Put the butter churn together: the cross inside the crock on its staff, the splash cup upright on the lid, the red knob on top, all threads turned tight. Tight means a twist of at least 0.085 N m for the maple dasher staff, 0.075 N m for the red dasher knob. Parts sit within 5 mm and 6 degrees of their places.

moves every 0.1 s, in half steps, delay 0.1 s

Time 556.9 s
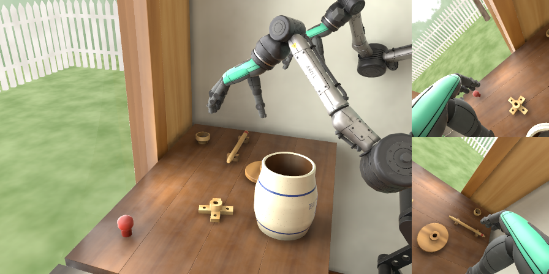C525 R575576530500600500409500541096t515488623i521606624m504606625r487607622l472604602e644580568 L518584456501600500591499459096t515512623i521394624m504394625r487393622l472396602e583585392

hold
B501501504
B503505514
B506510527
R496500496 B509515541
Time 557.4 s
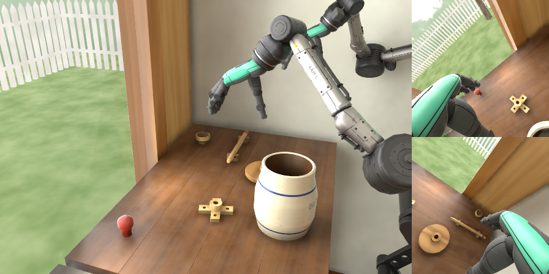C525 R573576528499600500408500539096t515488623i521606624m504606625r487607622l472604602e642580567 L518583452500600499592499461096t515512623i521394624m504394625r488393622l472396602e583585391

B512519553
B514523564
B516526572
B517529578
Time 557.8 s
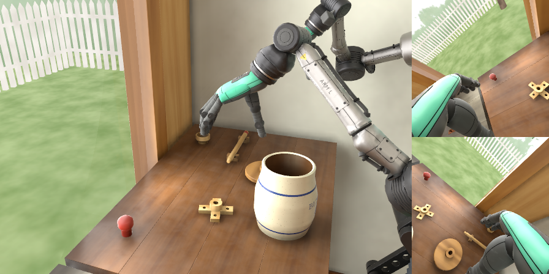C525 R556576505500600500403500524096t515488623i521606624m504606625r487607622l472604602e621581557 L513584422501600500597499476096t515512623i521394624m504394625r487393622l472396602e587585374

L502498498 B517530580
B517530580
B516528577
B515526572
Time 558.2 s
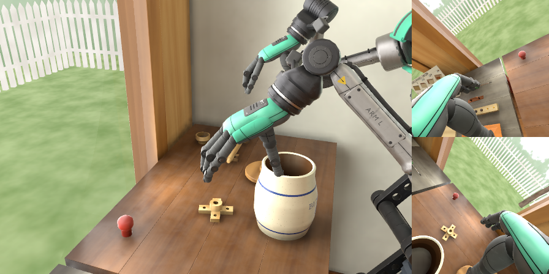C525 R539576470500600500400500502096t515488623i521606624m504606625r487607622l472604602e591580535 L516584379501600500600499498096t515512623i521394624m504394625r487393622l472396602e599585350

B513523563
B512519552
B509514539
B506509526
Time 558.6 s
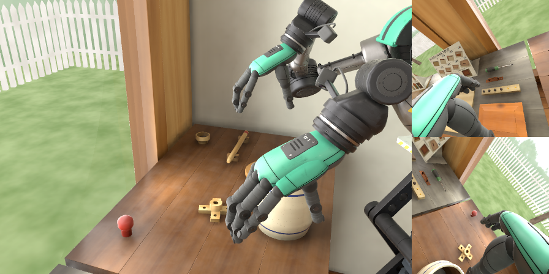C525 R531576439500600500401500484096t515488623i521606624m504606625r487607622l472604602e568580510 L525584346501600501599499516096t515512623i521394624m504394625r487393622l472396602e614585330

B503504512
hold
hold
hold
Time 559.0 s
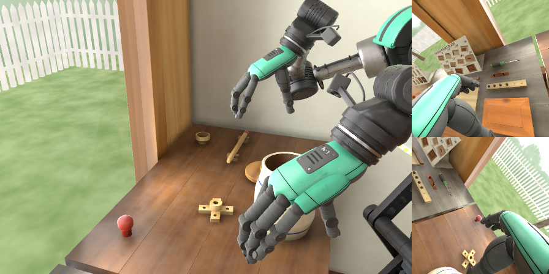C525 R531576437500600500402500482096t515488623i521606624m504606625r487607622l472604602e566580507 L526584343501600500598499518096t515512623i521394624m504394625r487393622l472396602e616585328

hold
hold
hold
Ri501500500r500492501l500499501
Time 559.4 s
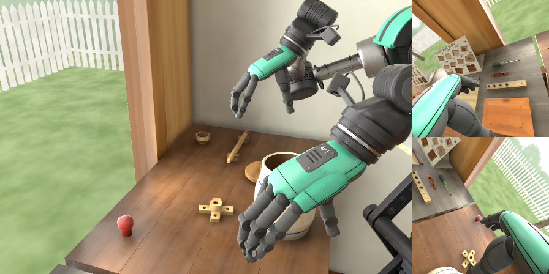C525 R531576436500600500402500482096t515488623i521606624m504606625r487607622l472604602e566580507 L526584343501600500598499518096t515512623i521394624m504394625r487393622l472396602e616585328

Ri502500500m501500500r500462496l502480507
Rm502500500r502438470l505448498
Ri502500500m502500500r503449450l507439471
Rr503477453l505462452
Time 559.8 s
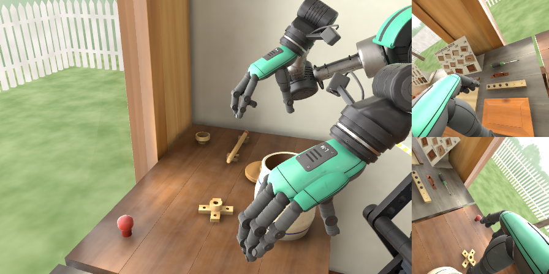C525 R531576437500600500402500482096t515488623i523605624m505606625r488550603l475562606e566580507 L526584343501600500598499518096t515512623i521394624m504394625r487393622l472396602e616585328

Rl502489465
Rr500500492l500501484
Rl501500497
R500504508t500505501i500491501m500494500l500500497
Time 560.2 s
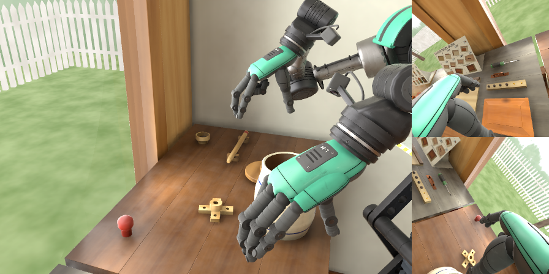C525 R531576437500600500402500482096t515488623i524605624m506606625r490540567l479539561e566580507 L526584343501600500598499518096t515512623i521394624m504394625r487393622l472396602e616585328

R500512522498502500500t500511501i500486501m500489500e510500532
R500526550496506500500t500512501i500487500m500488500e524510560
R498542580492510498500t500513500i500489500m500488500
R499556602490512498500t500511500i500495500m500489500
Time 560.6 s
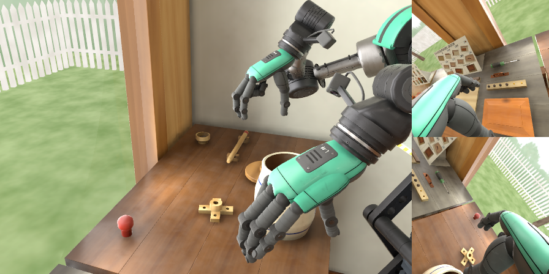C525 R530581445500600497401500486074t515502624i524589625m506592625r490540567l478539559e571583518 L526584343501600500598499518096t515512623i521394624m504394625r487393622l472396602e616585328

R499560612490514498500t500506500i500496500m500495500
R501562614490514498500t500501500i500499500m501500500
R501564614490514498500t500508500i499495500m500497500r500500499
R501562610492514500500t500502500i500499500m500497500
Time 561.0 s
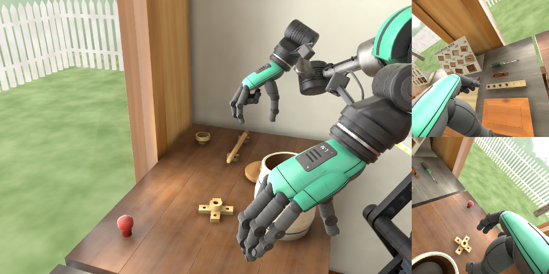C525 R530592465500600490400500494064t515508624i524585625m507587625r490540566l478539559e585587535 L526584343501600500598499518096t515512623i521394624m504394625r487393622l472396602e616585328

R499556602492514500500t500506500i500497500m500496500
R501552596492512500500t500498500i500501500m500499500
R501550588492510498500e590480543
R501548584494510500500m500501500e584538505
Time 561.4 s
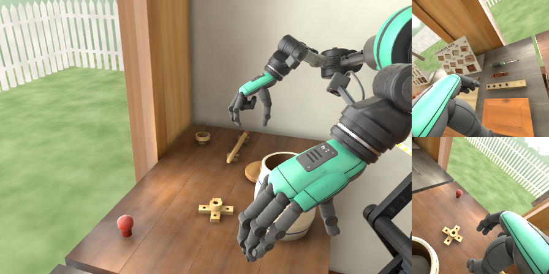C525 R530603486499599484400499503057t515512624i524583625m506584625r490540566l478539559e607580553 L526584343501600500598499518096t515512623i521394624m504394625r487393622l472396602e616585328

R499552590494512500500i500501500e586570483
R499558602492514500500t500499500
R501564612492514500500
R503566618492514500500
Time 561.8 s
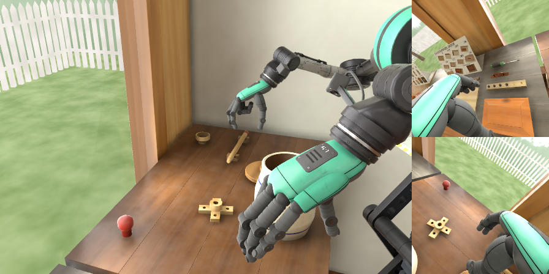C525 R529615507497597478401500512060t515510624i524584625m506584625r490540566l478539559e629591552 L526584343501600500598499518096t515512623i521394624m504394625r487393622l472396602e616585328

R501566618492516500500
R499566616492516502500
R499566614492514502500
R501566612490514502500
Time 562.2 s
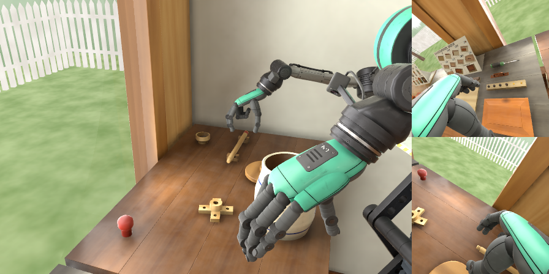C525 R529627528494596473402500521060t515509624i524584625m506584625r490540566l478539559e638595548 L526584343501600500598499518096t515512623i521394624m504394625r487393622l472396602e616585328

R501564612490514502500
R501564614492514504500
R501562604494514504500
R501558584494512502500
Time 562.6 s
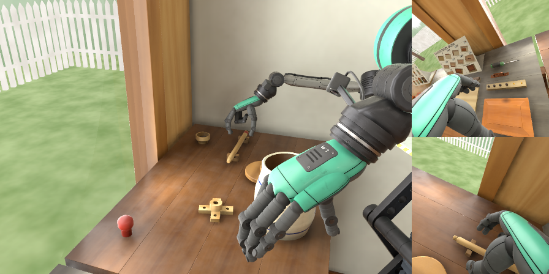C525 R529640551490594467404500530060t515509624i524584625m506584625r490540566l478539559e641598546 L526584343501600500598499518096t515512623i521394624m504394625r487393622l472396602e616585328

R498548558496508502500e486502500
R498532530
R500518512
R500508502500502500500
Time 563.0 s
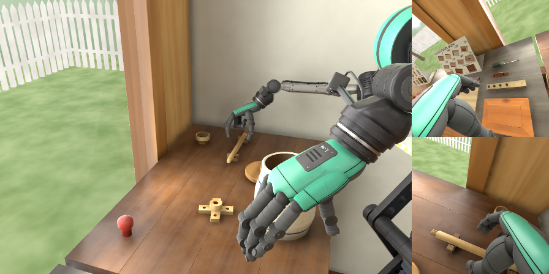C525 R529649562487593465406500534060t515509624i524584625m506584625r490540566l478539559e639599545 L526584343501600500598499518096t515512623i521394624m504394625r487393622l472396602e616585328

hold
hold
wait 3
R500498498
hold
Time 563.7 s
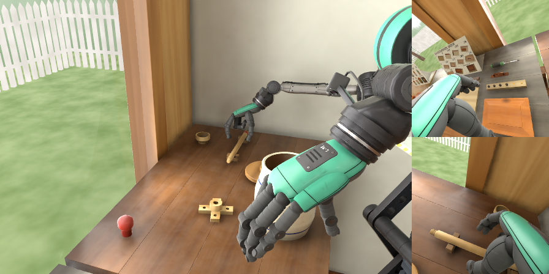C525 R529650562487593465406500535060t515509624i524584625m506584625r490540566l478539559e639599545 L526584343501600500598499518096t515512623i521394624m504394625r487393622l472396602e616585328

hold
hold
R498506500t500505500i500496500m500495500
R496514498t500510500i500490500m500490500
R494526496t500512500i500488500m500488500
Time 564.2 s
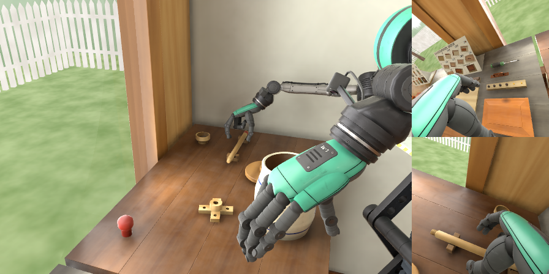C525 R529650562487593465406500535058t515510624i524583625m506583625r490540566l478539559e638599545 L526584343501600500598499518096t515512623i521394624m504394625r487393622l472396602e616585328

R492536496t500501500i500499500m500499500
R494538498t501511498i500495499m500495498r500501499l501501499
R496534498t500501500i500497500m500497500r500501500l501500500
R500524500t500503500i500495500m500496500r500500501l500500501
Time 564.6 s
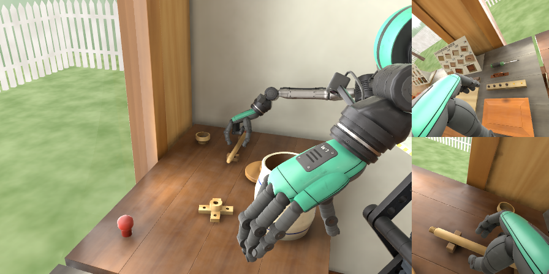C525 R528657561487593465406500535035t516523624i524573625m506573624r490540565l479539559e636601543 L526584343501600500598499518096t515512623i521394624m504394625r487393622l472396602e616585328

R500516500t500508498i500496499m500496499r499500500l500500501
Rt502525493i499488497m499489496r500500497l500500498
Rt500501500i500499500m500499500r500499500l501500500
Rt499491502i500504501m500504502r500500501l500500501
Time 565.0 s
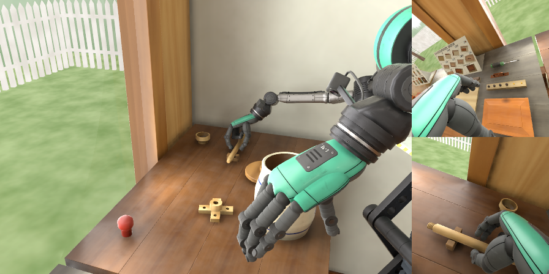C525 R527660561487593465406500535018t516533622i523566624m506566623r490540565l479539559e635602543 L526584343501600500598499518096t515512623i521394624m504394625r487393622l472396602e616585328

Rt499488503i501506502
Rt499494502m500502501
R500500500t500499500
Rt500508500i500495500m500495500
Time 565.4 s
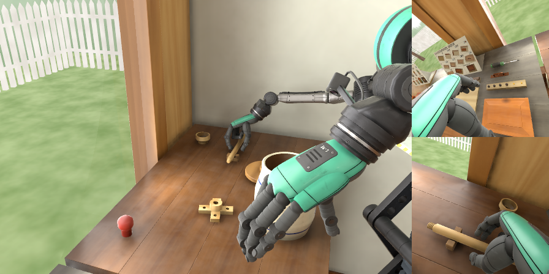C525 R527660561487593465406500535033t515523625i524570626m506570625r490540566l478539560e635602543 L526584343501600500598499518096t515512623i521394624m504394625r487393622l472396602e616585328

Ri500489500m500489500
R500500502t500508500i500494500m500490500
Ri500493500m500495500
R500500500500498500500t500501500i500498500m500499500
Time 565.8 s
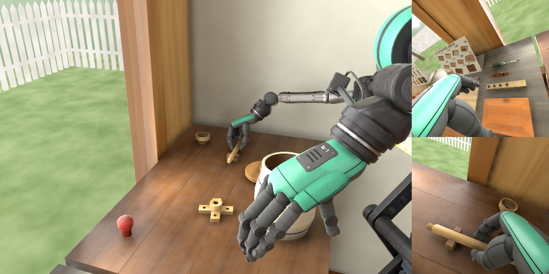C525 R527660561487593465406500535016t515531625i524562626m506561626r490540566l478539560e635602543 L526584343501600500598499518096t515512623i521394624m504394625r487393622l472396602e616585328

Rt501514495i498492497m500493496r500500499l501500499
Rt503528488i497487494m499487493r500500497l501500497
R500500500t503530487i497485494m499486493
R500496500r500500497l501500497
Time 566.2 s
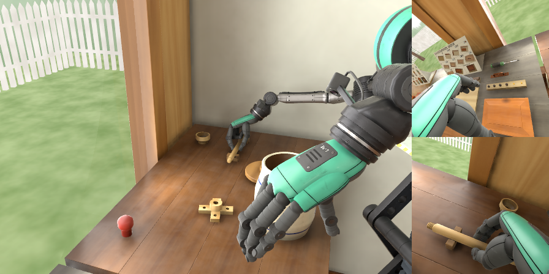C525 R527660561487593465406500534012t515533624i523560625m506560625r490540564l479539558e635602543 L526584343501600500598499518096t515512623i521394624m504394625r487393622l472396602e616585328

R500492500t504529487i498484494m500485493r500500497
R500480496502498500500t503528488l501500498
R498468492504494498500t503526489i498485494m499486494r500500497l500500498
R496454480510484498500t502524490i497487495m498487494l500500498
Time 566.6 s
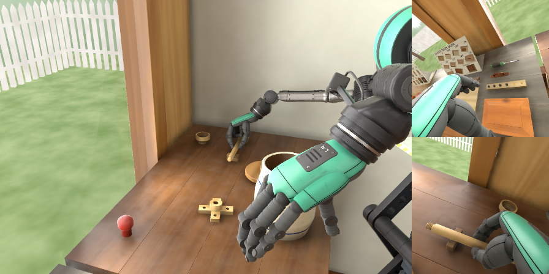C525 R527657560488593466405500532011t515533624i525559625m508560625r490540560l479539555e636601544 L526584343501600500598499518096t515512623i521394624m504394625r487393622l472396602e616585328

R490444466518472496500t502522492i497488496m498488495r500501497l500500498
R486442448526458496500t502520492i497489496m498489495l500501498
R484442434534446496500t502519493r500501498
R484444426538438500500i498490496m499490495l500501499
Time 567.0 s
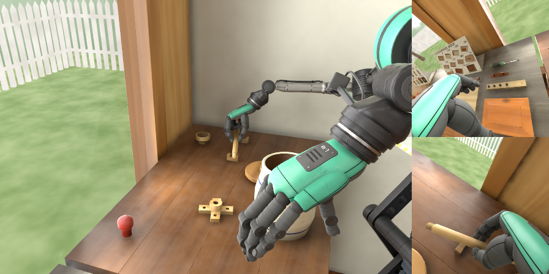C525 R525646551498598481400499506012t515533624i523560625m506560625r490541557l479540552e634595549 L526584343501600500598499518096t515512623i521394624m504394625r487393622l472396602e616585328

R482444422538436504500r500501499l500501499
R484446422538436508500t502520493i499489496
R486446422536434512500t502522492i498488496m499489495r499501499l500501499
R488448424534434516500r499501499
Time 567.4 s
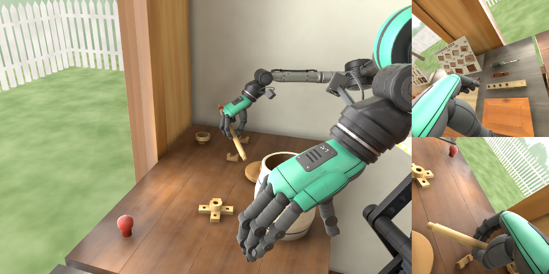C525 R522637538498600505406499466012t515533624i524560625m506559625r490542557l478541551e629589553 L526584343501600500598499518096t515512623i521394624m504394625r487393622l472396602e616585328

R488450424532436522500r500502499e478466516
R488454424530436526500
R490462422528436528500
R488472420524436532500
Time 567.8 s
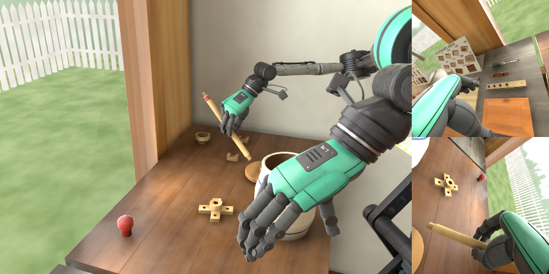C525 R519627523476594523431500428012t515533624i523560625m506559625r490543556l478542551e625582556 L526584343501600500598499518096t515512623i521394624m504394625r487393622l472396602e616585328

R488484418518436534500
R485494416514434536500
R485500416510434538500
R484502418506436540500
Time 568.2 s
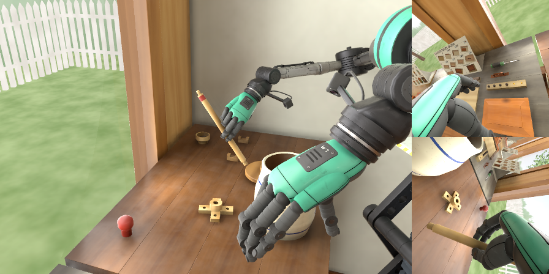C525 R515623506445582517470500405012t515533624i523560625m506559625r490544556l478542551e622580557 L526584343501600500598499518096t515512623i521394624m504394625r487393622l472396602e616585328

R484504420502436540500
R482506420498436540500
R480506420492434542500
R480506422488436540500
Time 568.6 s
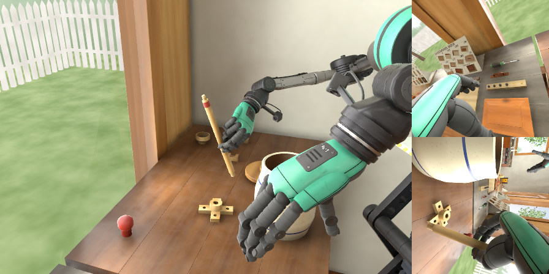C525 R510624487422560484520500402012t515533624i523560625m506559625r490544556l478542551e617591550 L526584343501600500598499518096t515512623i521394624m504394625r487393622l472396602e616585328

R480508426486440536500
R482510438488450530500
R486512454490464522500
R492512470492478514500
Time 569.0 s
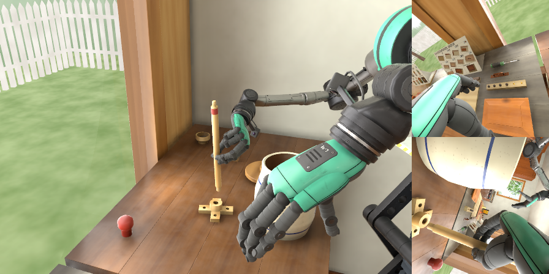C525 R507625474422542454551500414012t515533624i523560625m506559625r490544556l478542551e610601540 L526584343501600500598499518096t515512623i521394624m504394625r487393622l472396602e616585328

R498512486496488506500
R500510496
hold
hold
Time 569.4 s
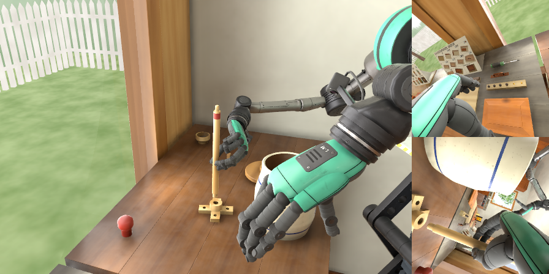C525 R506627470425538446558500418012t515533624i523560625m506559625r490544556l478542551e607604535 L526584343501600500598499518096t515512623i521394624m504394625r487393622l472396602e616585328

Rt502521493i499489496
hold
hold
R502504500
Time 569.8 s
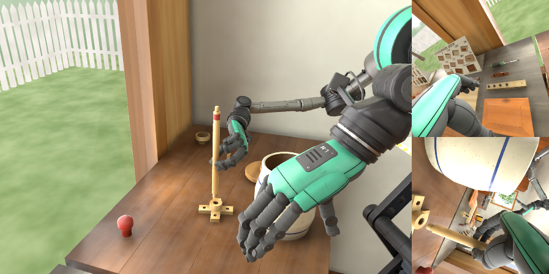C525 R506627471424538447558500418012t515533624i524559625m506559625r490544556l478542551e607604535 L526584343501600500598499518096t515512623i521394624m504394625r487393622l472396602e616585328

R504510500t502520492m500490495
R504514500t502519493i498490497
R504512500
R502508500t502521492
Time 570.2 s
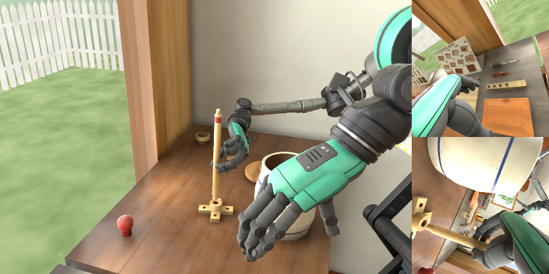C525 R506630471424538447557500418012t515532624i524559625m507559625r490544556l478542551e607605534 L526584343501600500598499518096t515512623i521394624m504394625r487393622l472396602e616585328

R500504500
hold
Rt502520493
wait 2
R500500500498500498500
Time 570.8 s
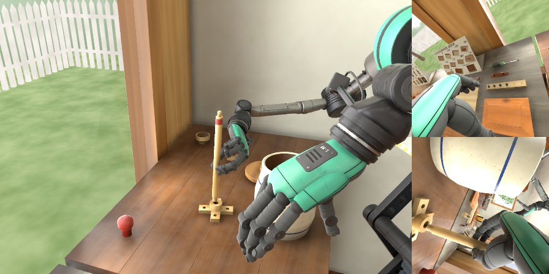C525 R507630471424538447558500418012t515533624i525559626m507559625r490544556l478542551e608605534 L526584343501600500598499518096t515512623i521394624m504394625r487393622l472396602e616585328

R500502502496500496500t502519493
R498508502496500496500
R498510500498500496500
R500510498
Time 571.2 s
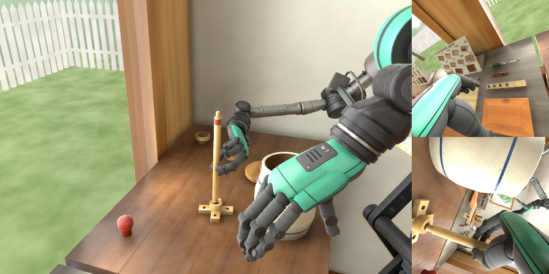C525 R506632471425539446557497418012t515533624i524559626m507559625r490544556l478542551e607606533 L526584343501600500598499518096t515512623i521394624m504394625r487393622l472396602e616585328

R500508500
hold
hold
hold
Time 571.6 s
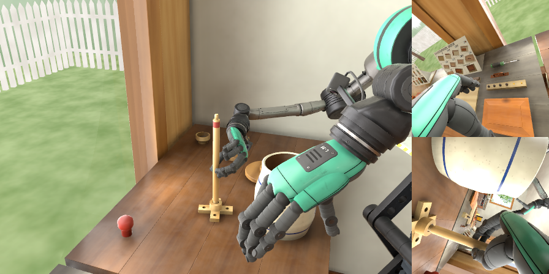C525 R506633471426539446557496418012t515533624i524559626m507559625r490544556l478542551e607606533 L526584343501600500598499518096t515512623i521394624m504394625r487393622l472396602e616585328

hold
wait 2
R500500500
R500502500500502500500
R502504498500514500500
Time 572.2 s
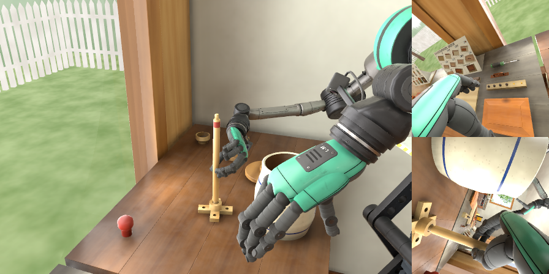C525 R506633471426539446557496418012t515532624i524559626m507559625r490544556l478542551e607606532 L526584343501600500598499518096t515512623i521394624m504394625r488393622l472396602e616585328

R504504496500530498500
R504504496500544498500
R504504494500552500500e556502520
R504504494500548500500t504520493i498490496
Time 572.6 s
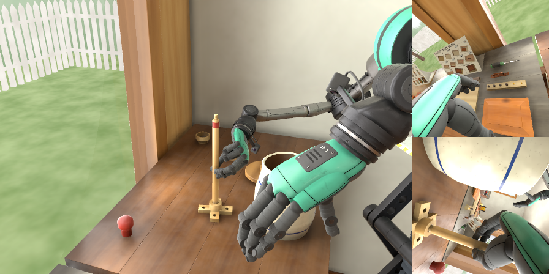C525 R506633471416540464538496408012t514532624i524559626m507559625r490544556l478542551e616607535 L526584343501600500598499518096t515512623i521394624m504394625r487393622l472396602e616585328

R504504496500534500500
R502504500500518500500
Rt504522492
R502504502500502500500
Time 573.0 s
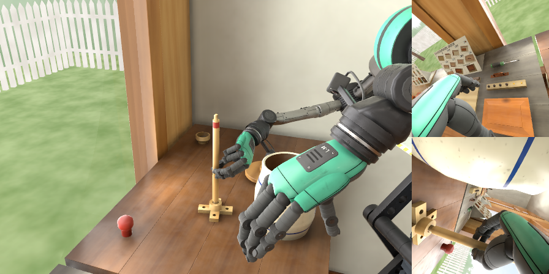C525 R506633470410539482518496402012t515532624i524559625m507559625r490544556l478542551e619606537 L526584343501600500598499518096t515512623i521394624m504394625r487393622l472396602e616585328

Ri497489496m499489495
Rt503517494i498492497m499492496
R500502500t501506499i500497499m500497499
R500502500500498500500t500499500i501500500m500501500
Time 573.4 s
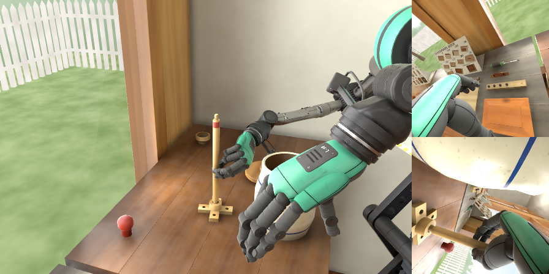C525 R506633471410539482518496402012t514532624i524559625m506559625r490544556l478542551e620606537 L526584343501600500598499518096t515512623i521394624m504394625r487393622l472396602e616585328

R500500500t500499500i500501500m500501500
R500500502500496500500t500499500i500502500m500502500
Rt501498500i500503500m500502500
R500496500t501495500i500507500m500506500r500499501l500499501
